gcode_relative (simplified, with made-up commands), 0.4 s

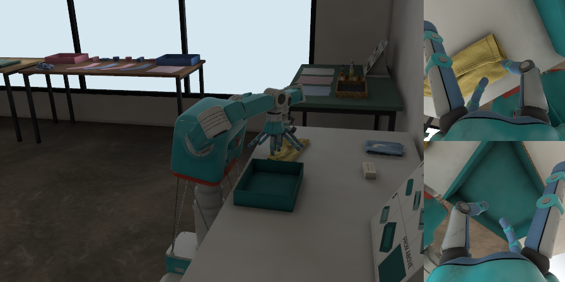R 381 -255 143, 0 -1 -100, 6 -100 1, 32, tips 0 -23 123, 97 0 108, 0 23 123, -96 0 109. L 365 -44 76, -2 1 -100, 6 -100 -2, 37, tips 0 25 123, 96 0 108, 0 -25 123, -91 0 113. Base. Camera 699 -1791 781, -33 88 -35, 94 34 -4

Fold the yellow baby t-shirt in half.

T1 G91 G1 X0.0 Y0.0 Z0.0 A0.0 B0.0 C0.0 S32.0
T2 G91 G1 X2.3 Y-8.2 Z-36.7 A-0.6 B-1.0 C-7.6 S37.1
